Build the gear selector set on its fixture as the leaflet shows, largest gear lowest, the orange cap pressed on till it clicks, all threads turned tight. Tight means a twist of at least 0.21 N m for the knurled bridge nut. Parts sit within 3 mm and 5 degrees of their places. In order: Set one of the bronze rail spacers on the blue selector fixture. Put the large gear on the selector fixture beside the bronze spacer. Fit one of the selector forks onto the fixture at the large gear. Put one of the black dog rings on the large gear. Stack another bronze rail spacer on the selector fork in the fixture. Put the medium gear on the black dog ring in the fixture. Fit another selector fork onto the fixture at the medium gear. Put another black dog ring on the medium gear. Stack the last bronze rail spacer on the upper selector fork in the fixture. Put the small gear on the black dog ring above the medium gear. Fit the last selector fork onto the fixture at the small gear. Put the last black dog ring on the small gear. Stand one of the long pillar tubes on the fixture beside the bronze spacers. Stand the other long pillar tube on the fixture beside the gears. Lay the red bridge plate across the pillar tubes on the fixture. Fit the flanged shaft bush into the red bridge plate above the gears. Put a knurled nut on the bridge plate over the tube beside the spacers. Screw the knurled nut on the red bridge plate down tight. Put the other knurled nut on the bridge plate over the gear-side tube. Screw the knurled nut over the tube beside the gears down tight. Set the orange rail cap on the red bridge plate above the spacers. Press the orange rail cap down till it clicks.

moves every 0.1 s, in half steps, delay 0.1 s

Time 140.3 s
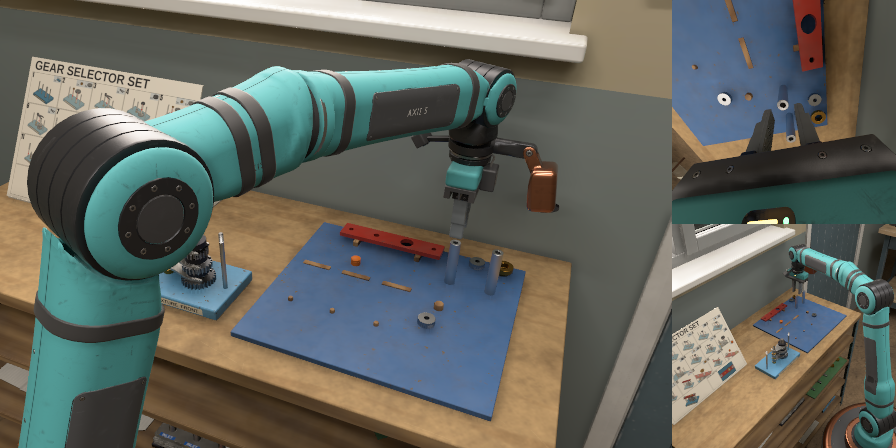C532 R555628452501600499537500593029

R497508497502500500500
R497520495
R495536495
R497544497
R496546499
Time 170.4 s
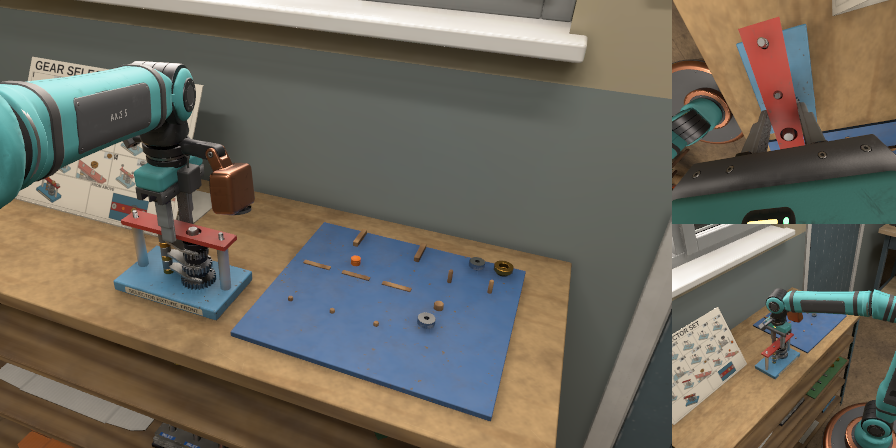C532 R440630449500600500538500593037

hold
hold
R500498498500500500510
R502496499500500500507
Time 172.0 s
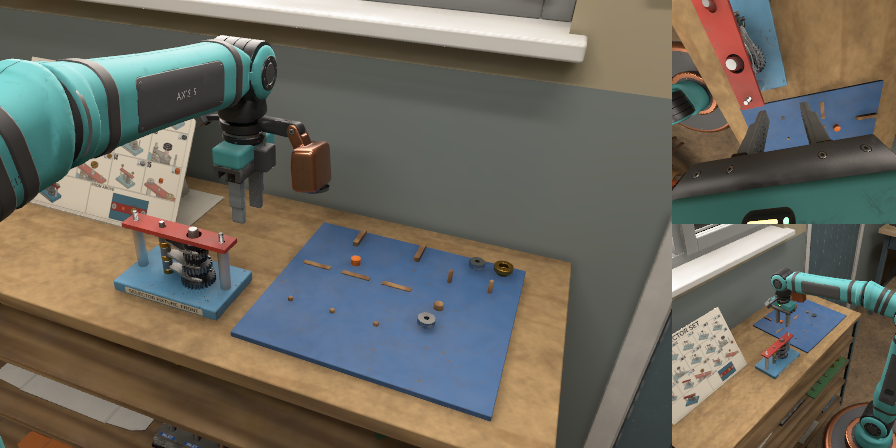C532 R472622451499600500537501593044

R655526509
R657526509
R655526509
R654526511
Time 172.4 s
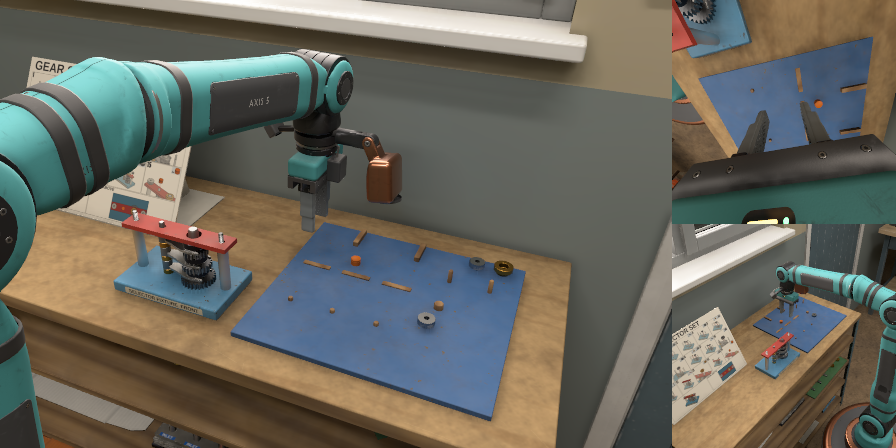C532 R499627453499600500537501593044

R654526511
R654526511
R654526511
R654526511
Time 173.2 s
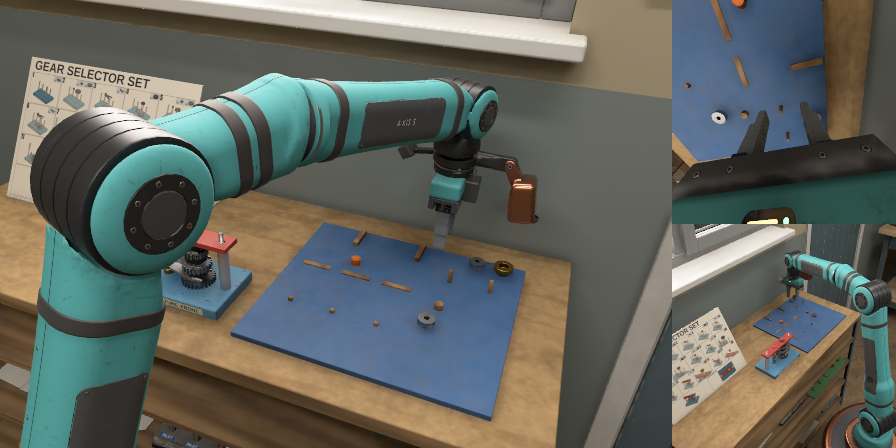C532 R554636458499600500537501593044

R624524509
R597526506
R559526503
R529524499
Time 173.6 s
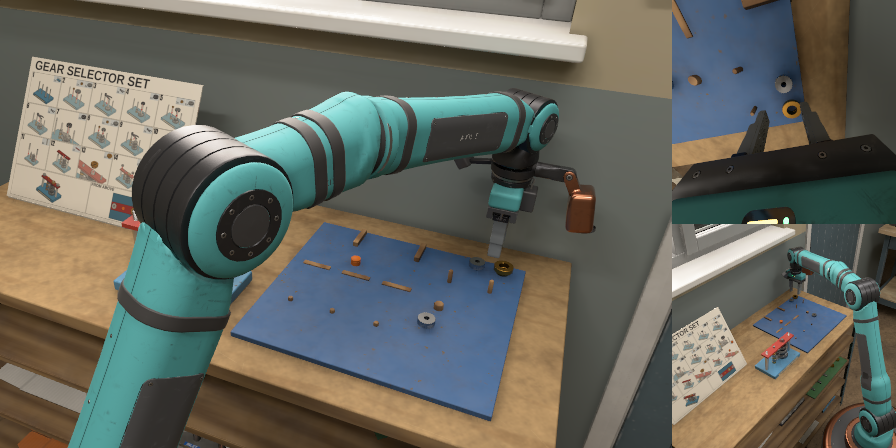C532 R577641459499600500537501593044

R508516500
hold
R498498500502500499500
hold
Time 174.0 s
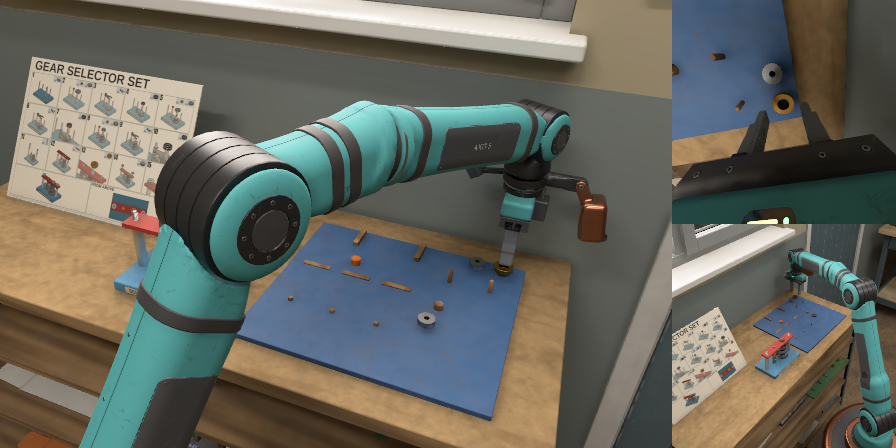C532 R581645460500600500538500593044

hold
R496506499
R494516499498500500500
R494528499
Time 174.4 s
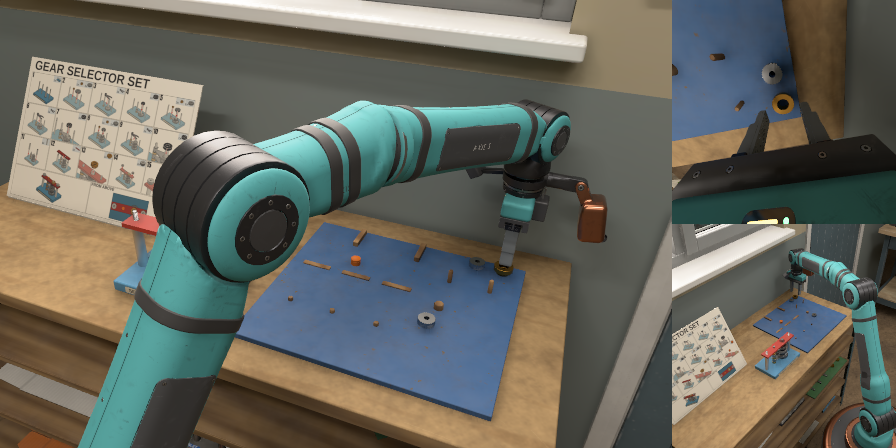C532 R581645460500600501538499593044

R495532497
R497526497
R497518497
hold
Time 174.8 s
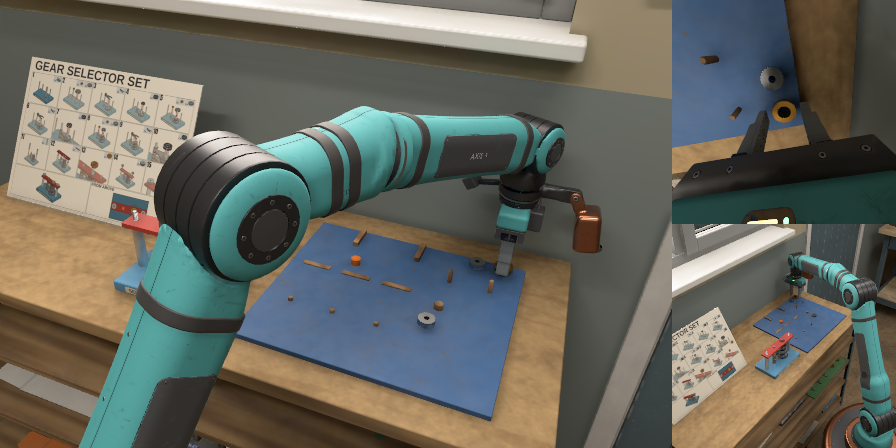C532 R580651459500600500538500593044

hold
hold
R498496500500500500480
hold
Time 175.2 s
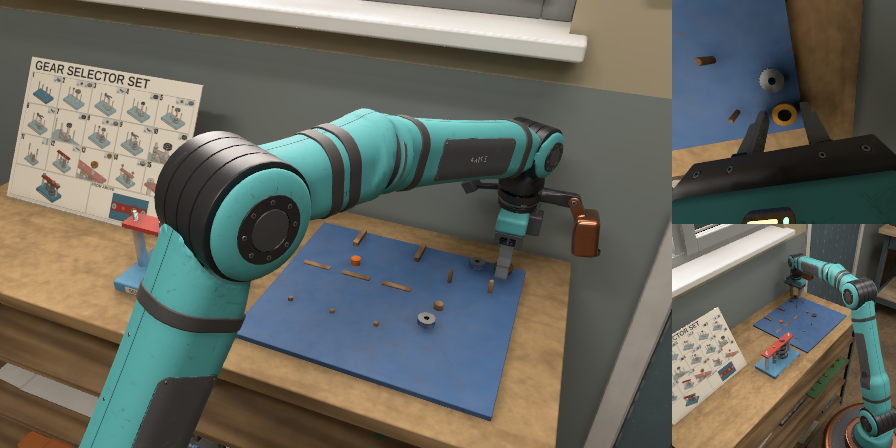C532 R580652459500600500538500593044

hold
hold
hold
hold
R499498498500500500490
hold
R497498497
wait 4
R497482497
R492464498
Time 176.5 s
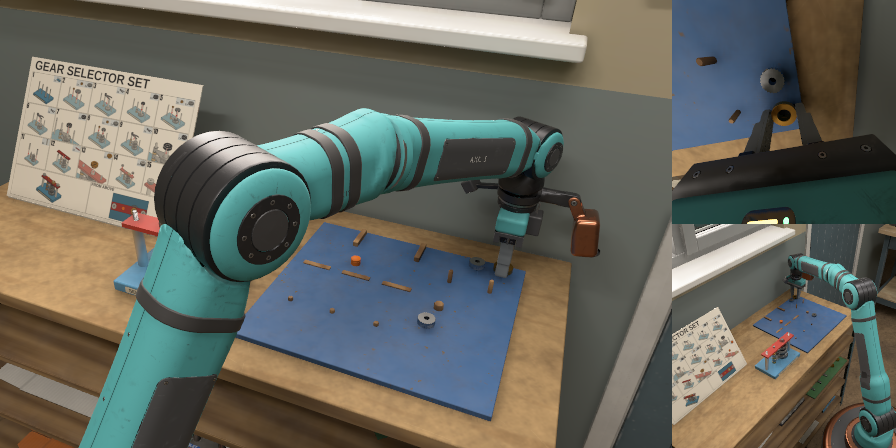C532 R580652459500600500538500593032

R474436495
R450420493
R408426489
R375444487
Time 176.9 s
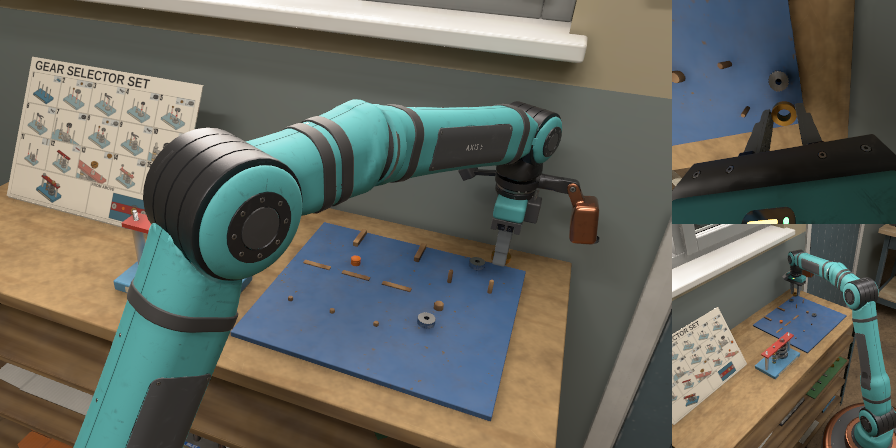C532 R576644459500600500537500593032

R352460483
R343464482
R343466482
R343466482
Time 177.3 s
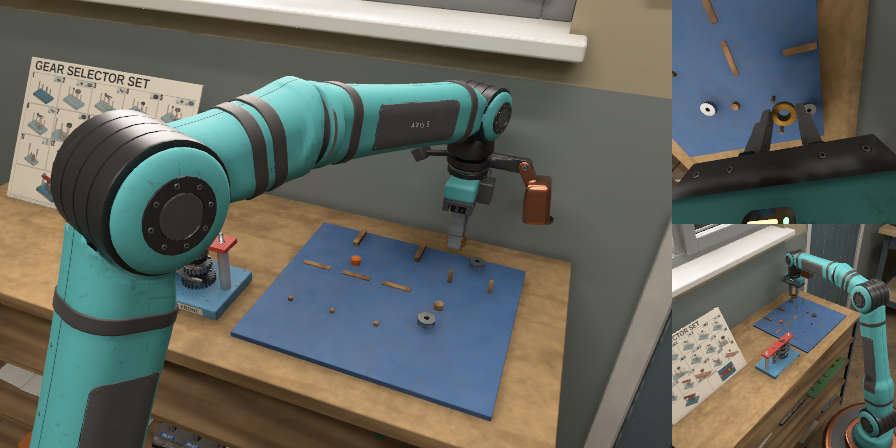C532 R553636457501600500538500593032

R343466482
R343466482
R341466482
R341466482
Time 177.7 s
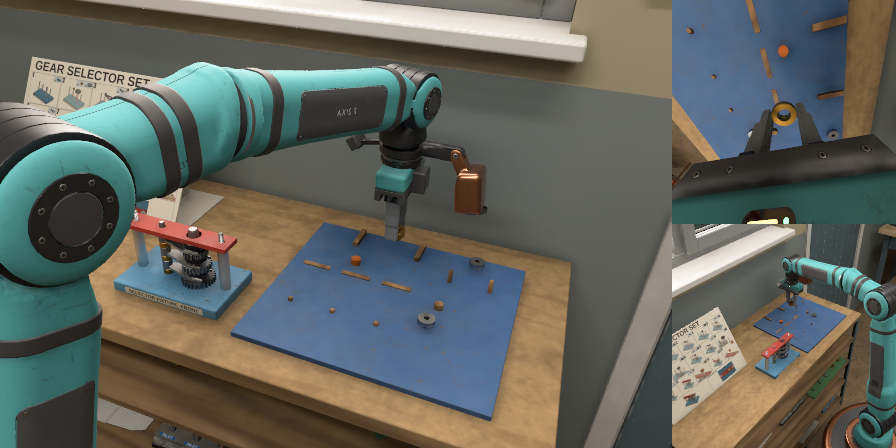C532 R526630454501600500538500593032

R341466482
R343466482
R343466484
R343466484
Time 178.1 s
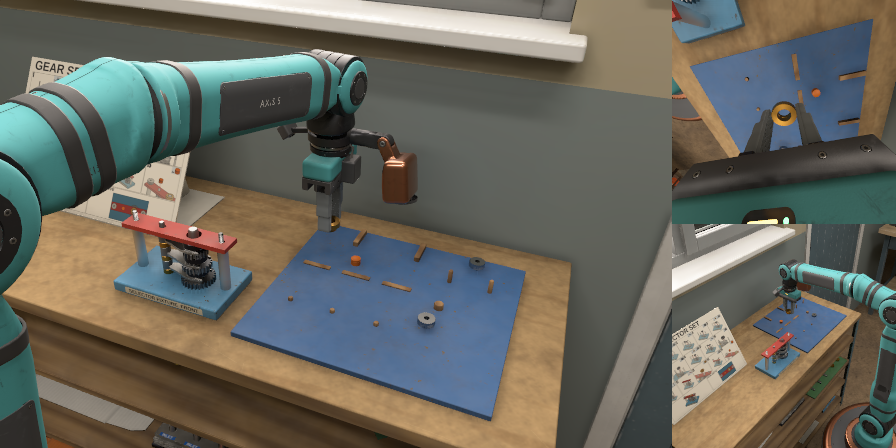C532 R499625451501600499538500593032

R341466484
R343466482
R349468484
R359474485
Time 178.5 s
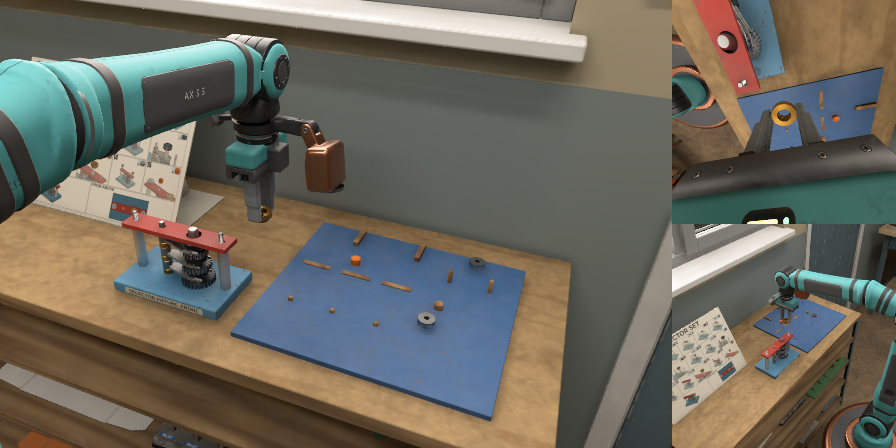C532 R471620448501600500538500593032

R384494487
R414516490
R450530495
R476530498
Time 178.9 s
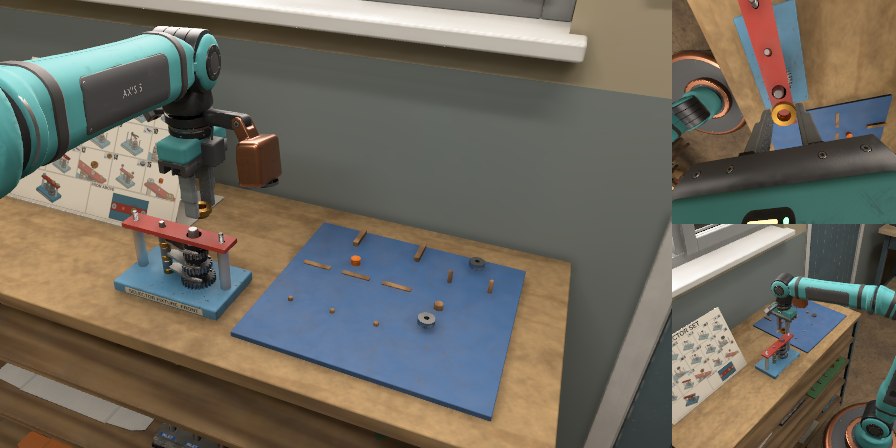C532 R450618445501600500538500593032

R492518498
hold
hold
hold
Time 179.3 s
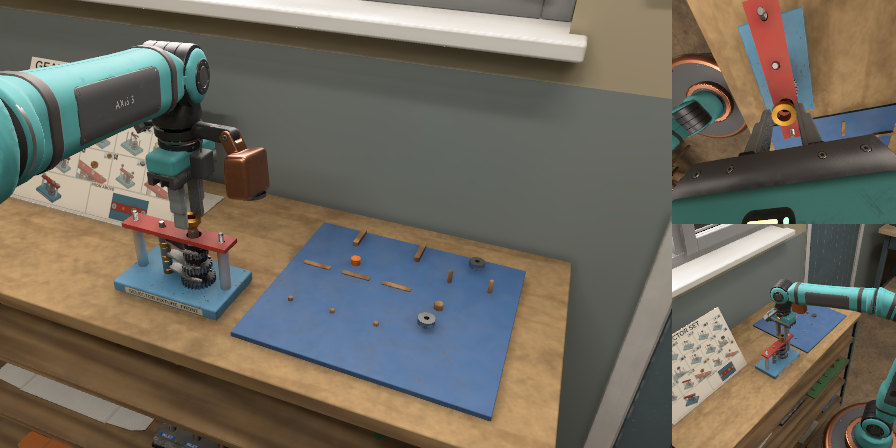C532 R447622445500600500538500593032

R500498500
hold
R502498500
R502498500
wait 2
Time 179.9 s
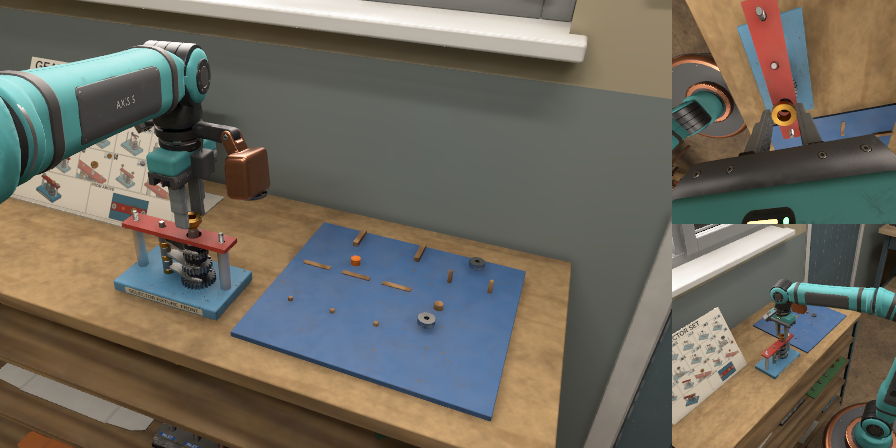C532 R447622446500600499538500593032

R499498498
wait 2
R500500498
R502502499
R502508499
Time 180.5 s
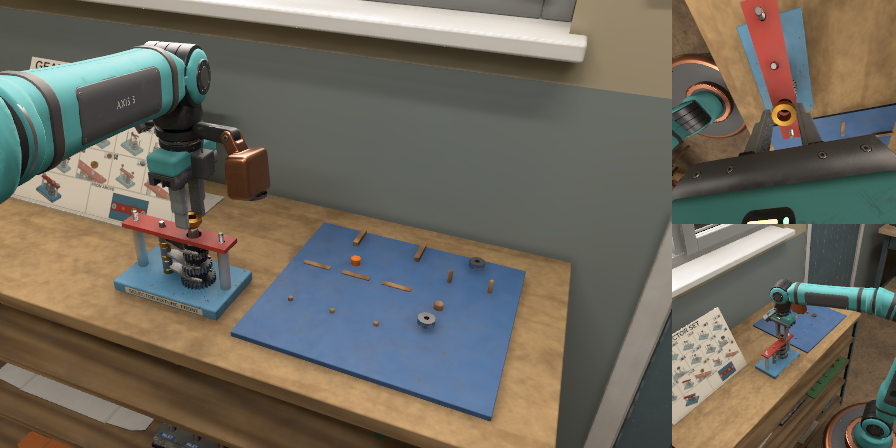C532 R447623446500600500538500593032

R500512498
R499516498
R499516498500496498500
R500514498500484498500
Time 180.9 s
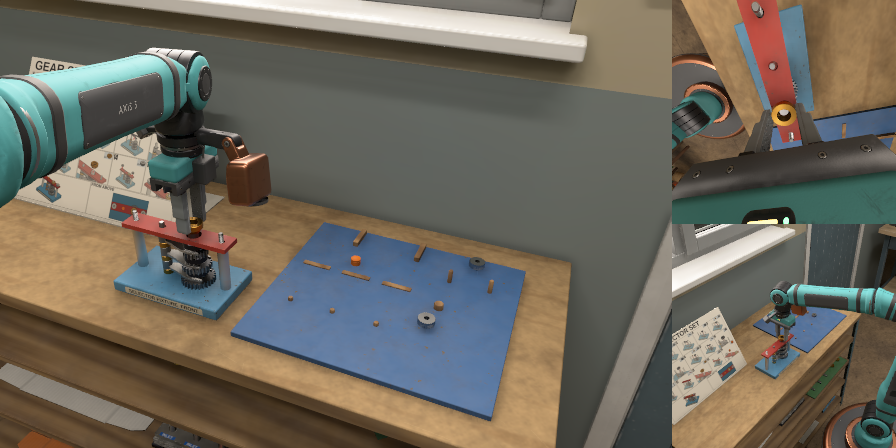C532 R447625446500600499538500593032

R500510500502470500500
R500506498502458500500
R499506498500454500500
R499508498500454498500
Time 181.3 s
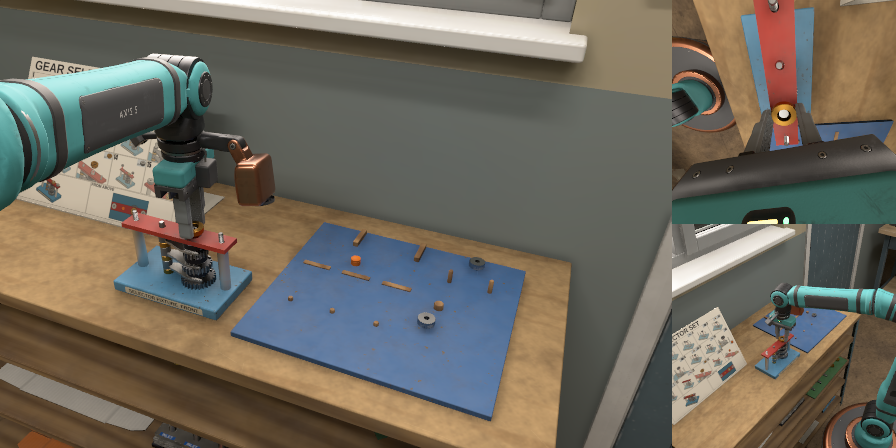C532 R447627446500600500520500598032

R498508500498456500500
R498510500500458500500
R498510500500464500500
R498510500500476500500
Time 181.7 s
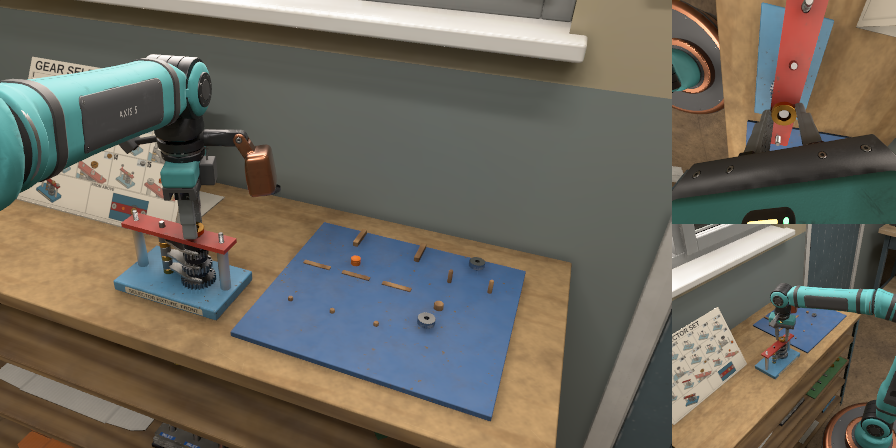C532 R447627446501600500494500600032

hold
hold
hold
R499500498502500500510
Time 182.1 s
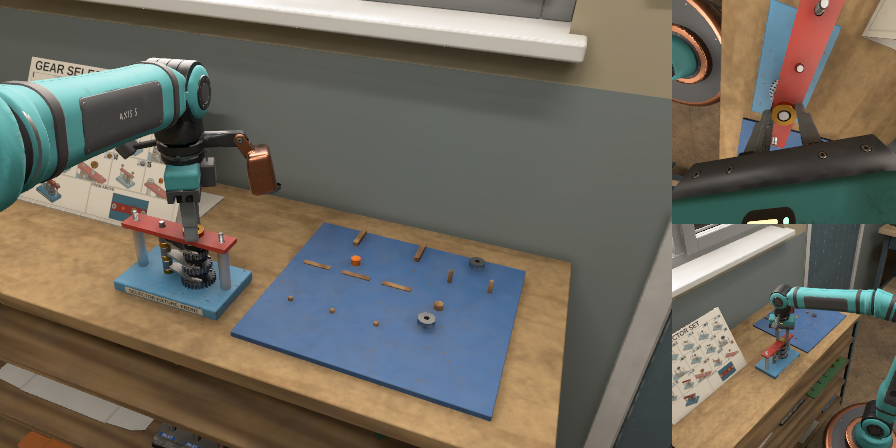C532 R447628446501600499486501599032

R500496498500500500508
R501482496
R507464496500496498500
R527450490502488499500
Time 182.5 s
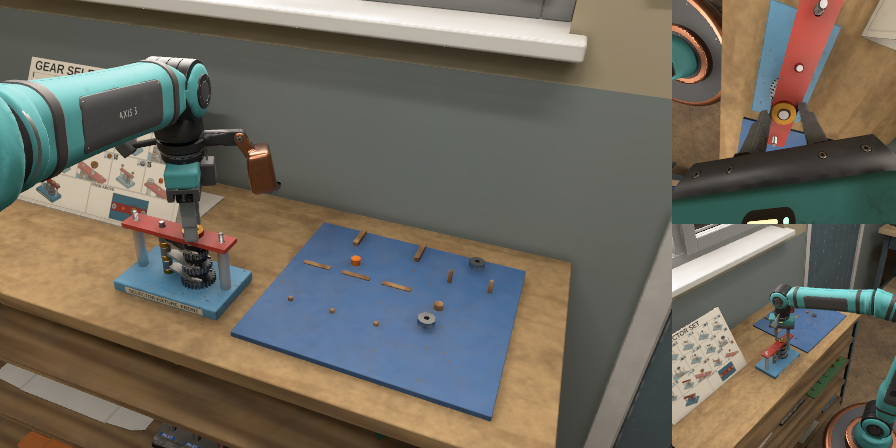C532 R447627446501600499486501599040

R555448485502476500500
R595472477500462500500
R623504470500450500500
R643528465500444500500
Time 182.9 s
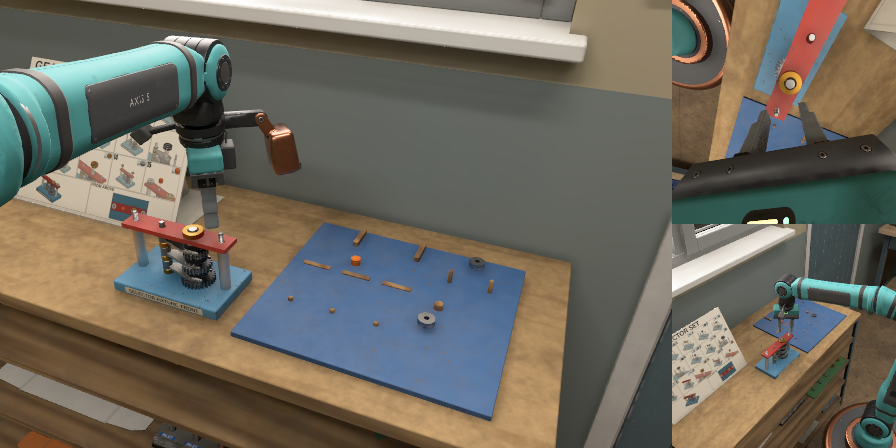C532 R458620443501600500471500596040

R650536462500440500500
R652538463500440500500
R650540462500438498500
R650540462500438498500
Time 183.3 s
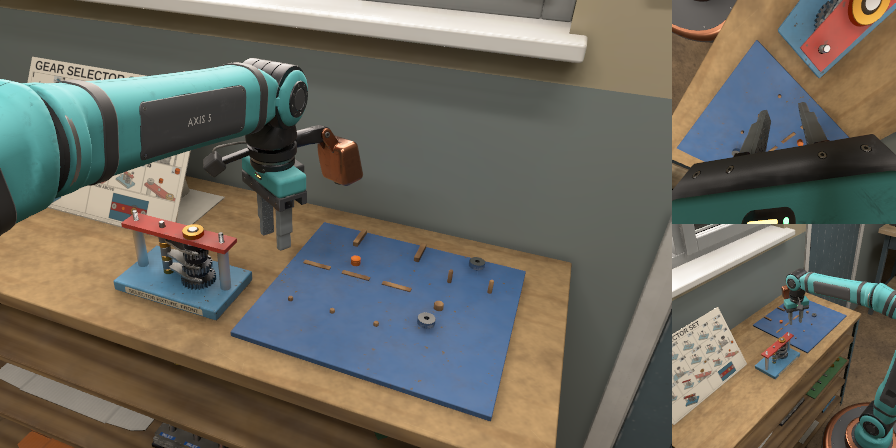C532 R484626437500600501439500579040

R651540460499438498500
R653538461499440498500
R652540463499440498500
R648538464500440498500
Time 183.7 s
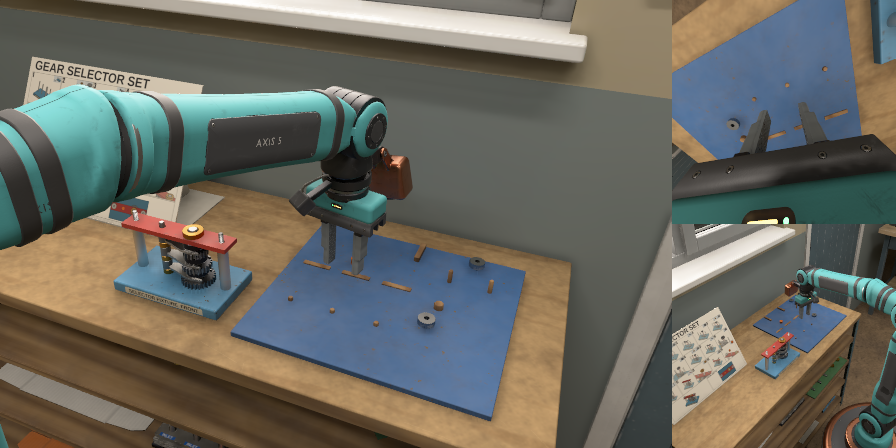C532 R511633431500600500414500551040

R641538464500442500500
R622536467500450500500
R600536474499460498500
R562532485499474498500
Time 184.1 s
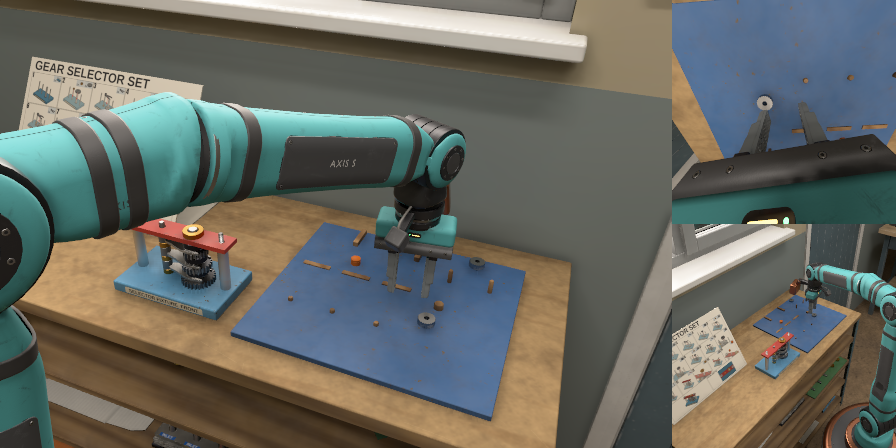C532 R535640425499600501402499520040

R529528491
R507518498
R500508498
hold
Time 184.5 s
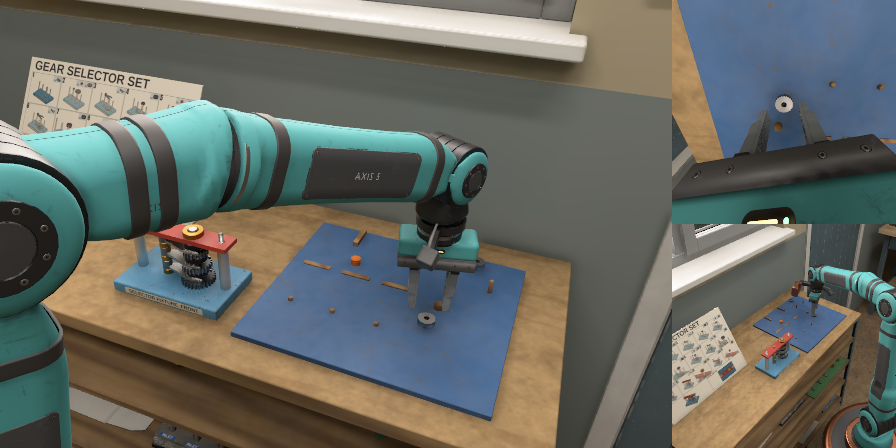C532 R541645424500600500401500511040

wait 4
R497496497
hold
hold
hold
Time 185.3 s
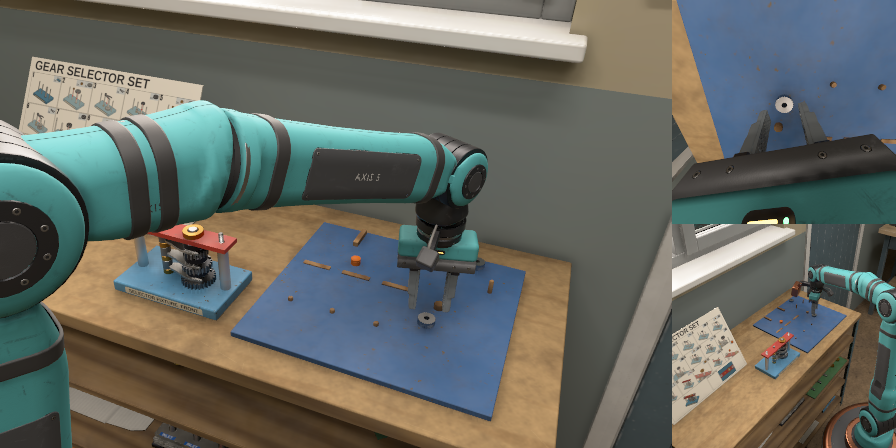C532 R541645424500600500401500512040

R496508499
R496520499
R499534498
R499538498
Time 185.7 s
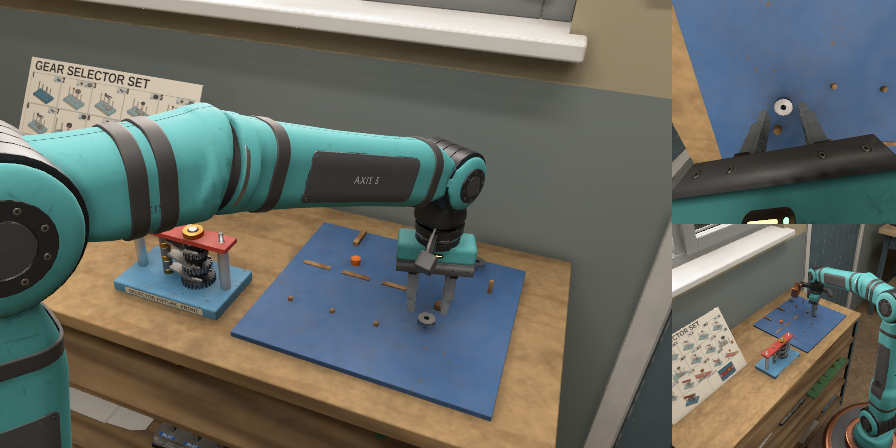C532 R541647424500600500401500512040

R499532498
R496522499
R498508500
hold
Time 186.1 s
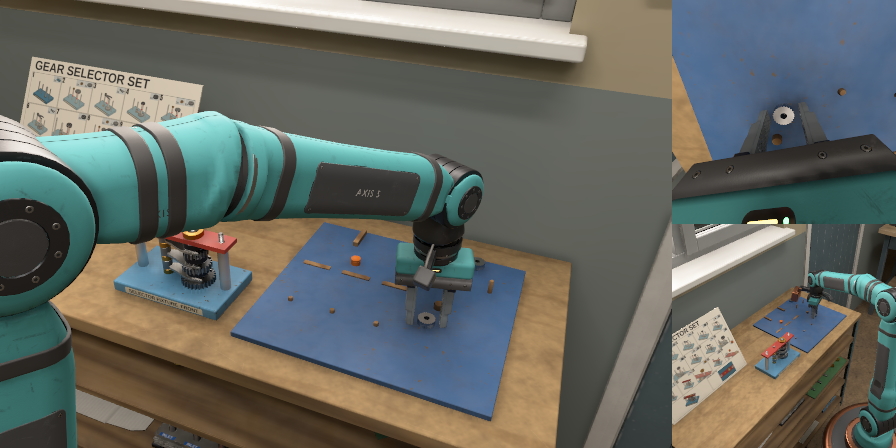C532 R541653423500600500401500512040

R499498498
R499498498500500500479
hold
hold
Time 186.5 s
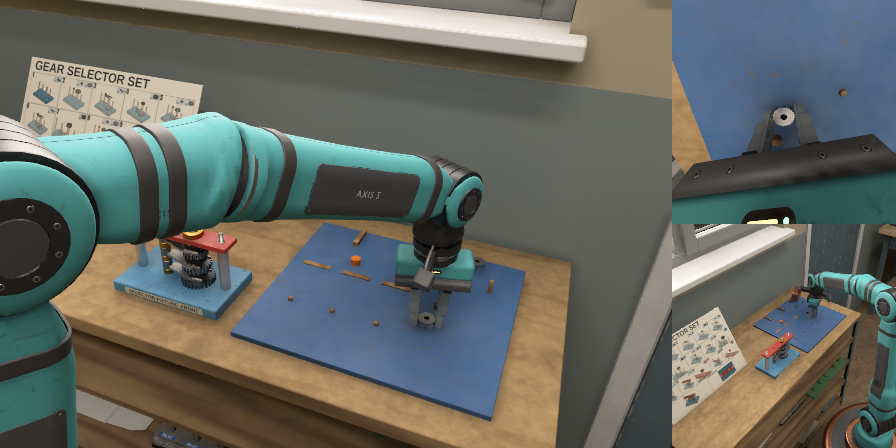C532 R541654423500600500401500512027

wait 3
R498482500500500500490
R496464501500498500500
R487432503500496498500
R471406507500492498500
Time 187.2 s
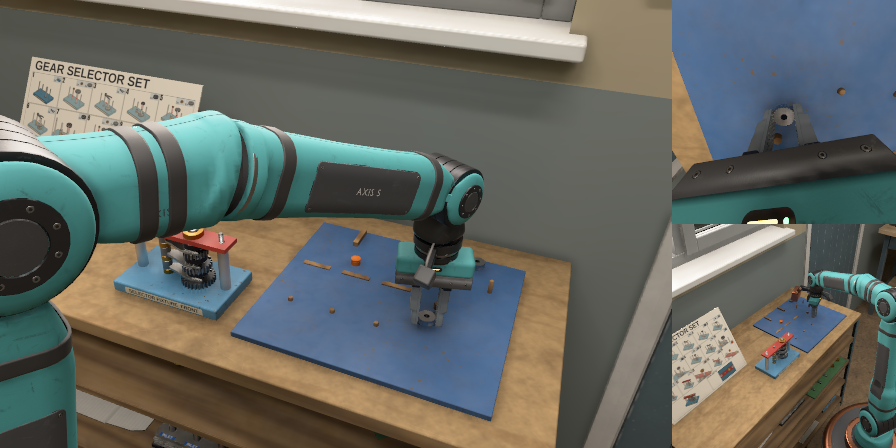C532 R541652424500600500401500511026

R438398515500482500500
R405406523500472500500
R377432530500462500500
R363452535500458500500
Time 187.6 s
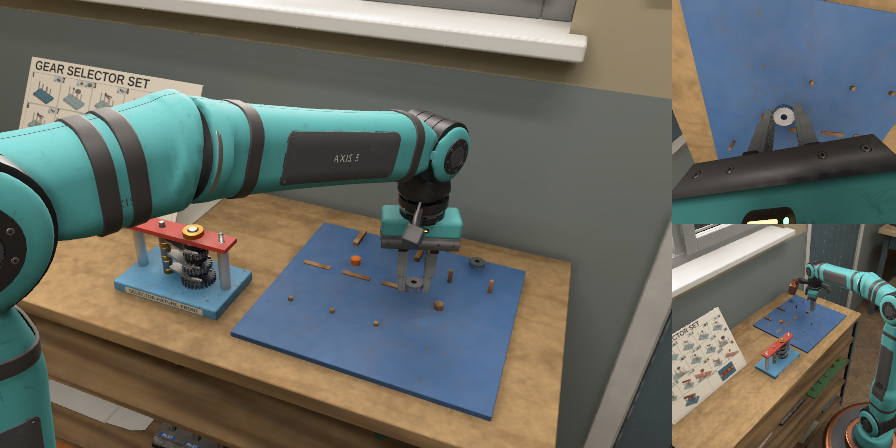C532 R532636426501600500400501502026

R356468537501456502500
R354474537501456502500
R354474537501454502500
R354472537500454502500
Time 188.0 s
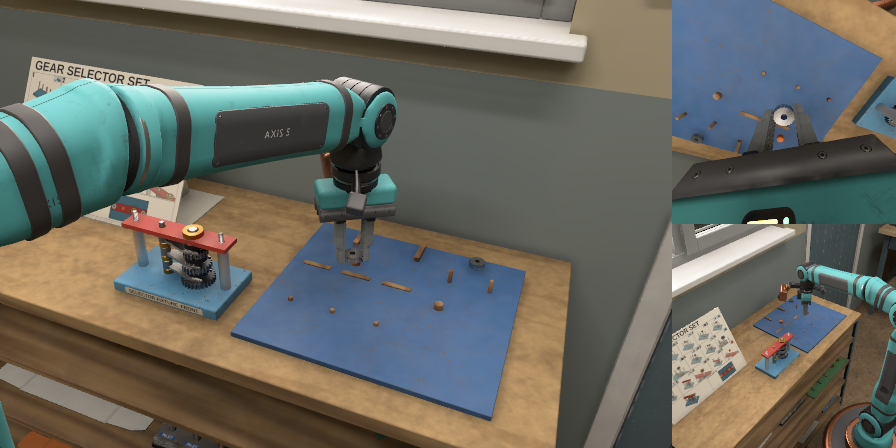C532 R508629433501600500403501476026

R354474539500454502500
R352474538500456502500
R352474538501456502500
R354472537501454502500
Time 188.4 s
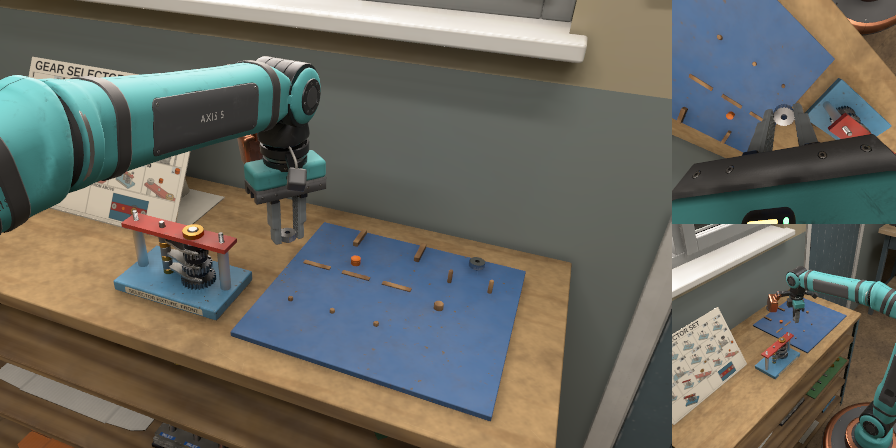C532 R482624439501600500413501450026

R354472537501454502500
R354474539500454502500
R354474539500456502500
R356474539500456502500
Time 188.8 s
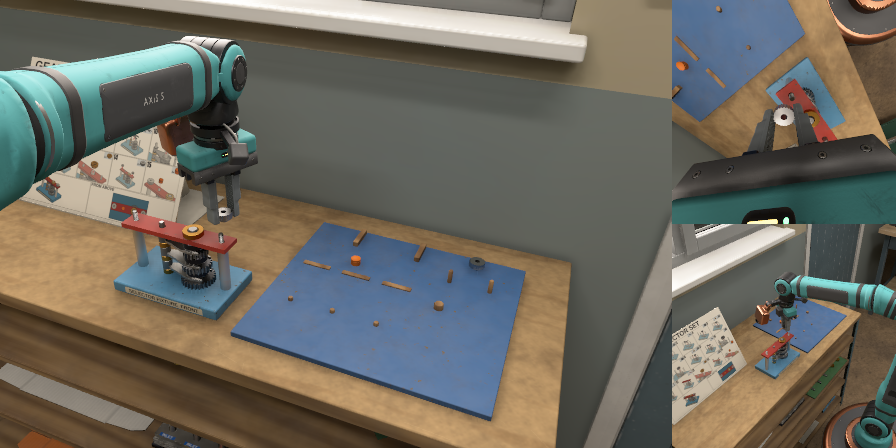C532 R457620446501600500430501428026

R361474536500456502500
R369478535500460502500
R389486529500466502500
R414494523501474502500
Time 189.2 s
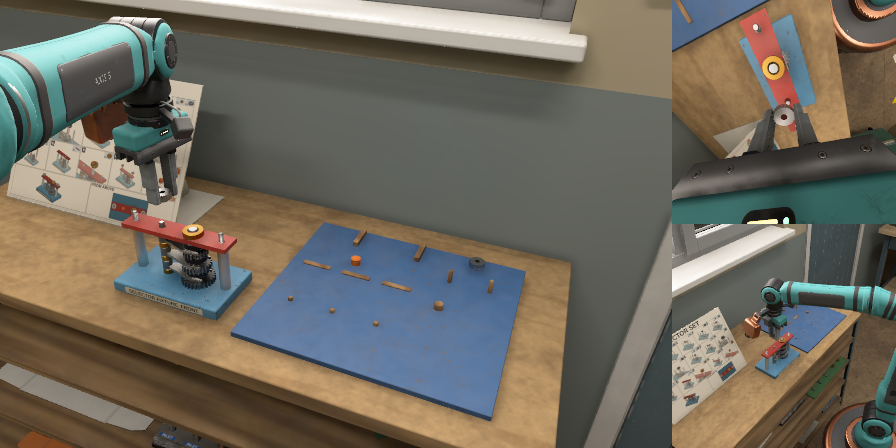C532 R433615452501600500452500412026

R447508513501482502500
R472516505
R491516502
R498508500500500500500
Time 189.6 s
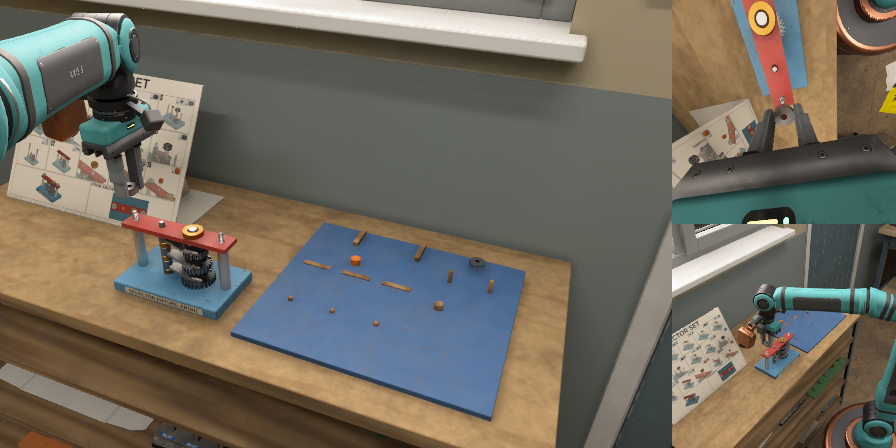C532 R421616456500600500463500407026

hold
R500498498
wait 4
R502498499
hold
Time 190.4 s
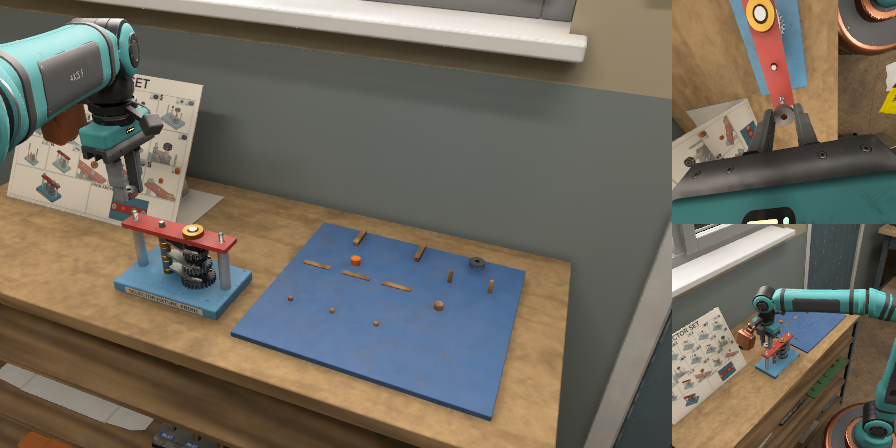C532 R420617456500600500463500407026

hold
hold
R502510499
R502522499
R502532499
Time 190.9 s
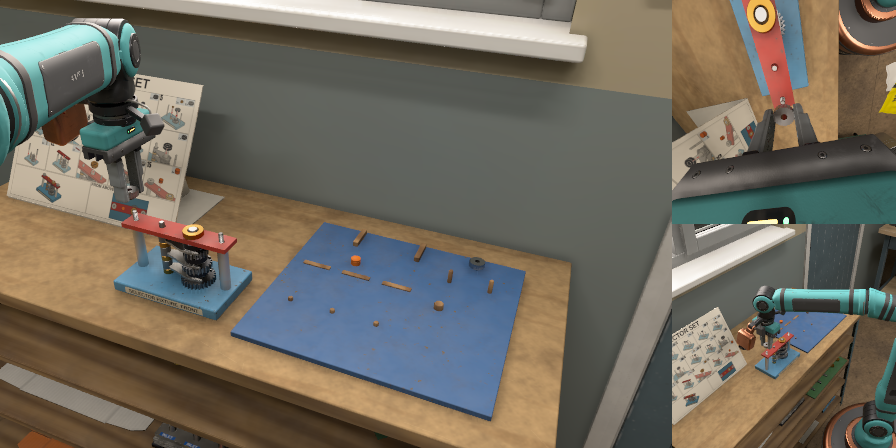C532 R421618456500600500463500407026

R502528499
R500520498
R500514498
R500510498
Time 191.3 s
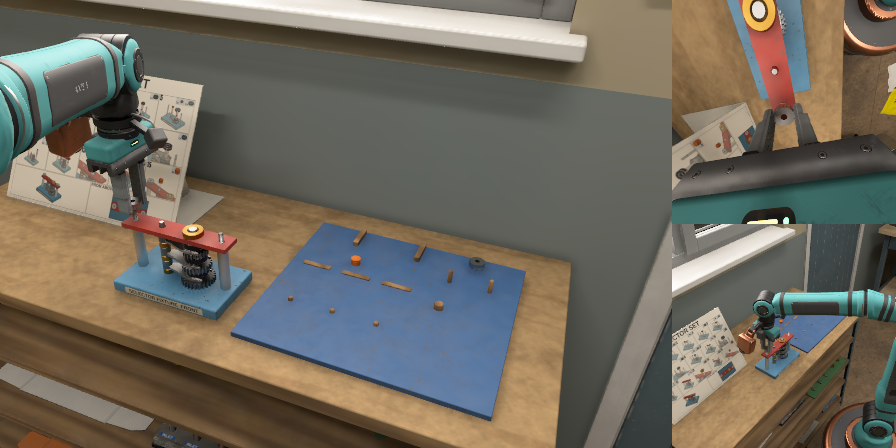C532 R421623456500600500463500407026

R500508498
hold
hold
hold
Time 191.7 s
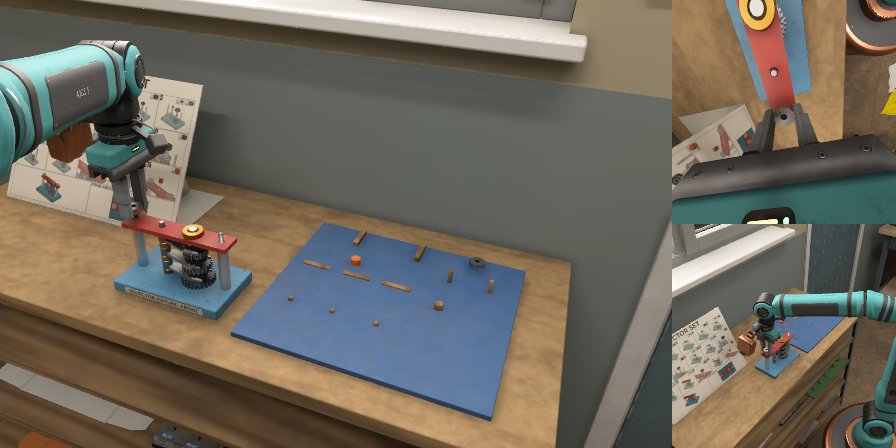C532 R421625456500600500463500407026

R500504498
R500510498500504500500
R500510498500522500500
R500506498500548500500
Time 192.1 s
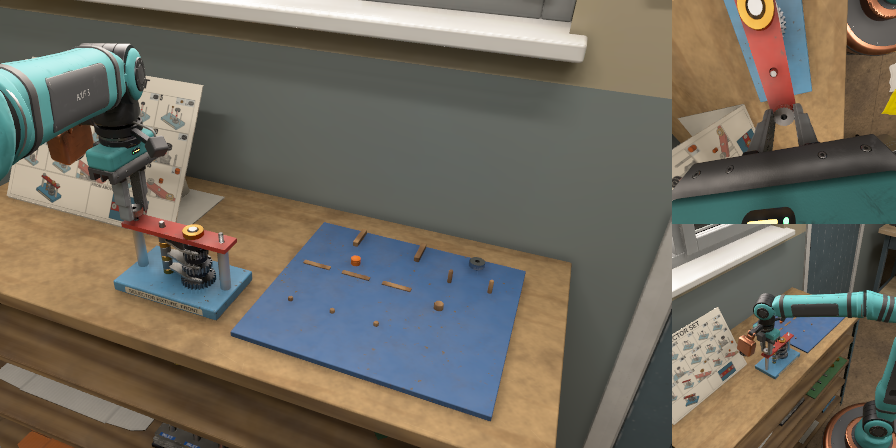C532 R421626456500600500462500408026

R499500498500582500500
R499500498500610500500
R500500498500626500500
R500500498500632500500
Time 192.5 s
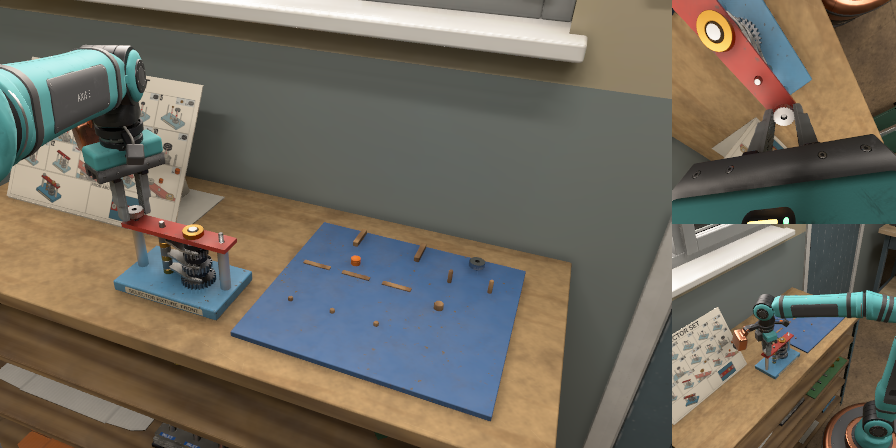C532 R421627456500600500422500438026

R500500498500632500500
R500500498500634500500
R500500498500634500500
R500500500500634500500
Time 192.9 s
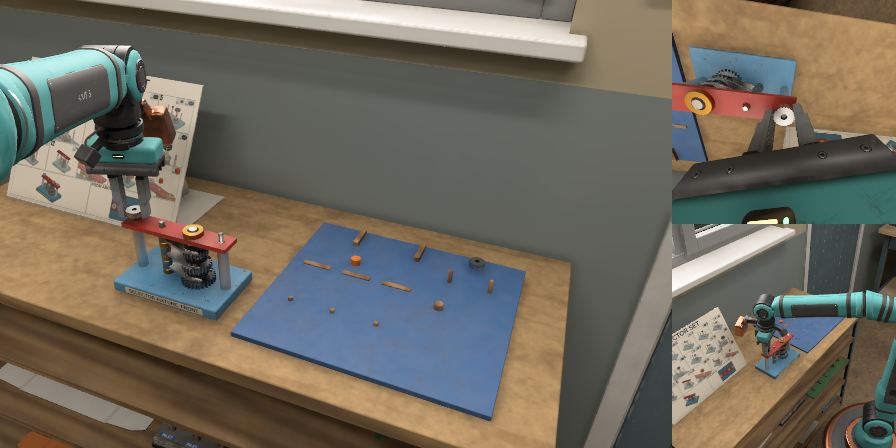C532 R421627456500600500401500514026

R500500500500634500500
R500500498500634500500
R500500498500632498500
R502500499500632498500
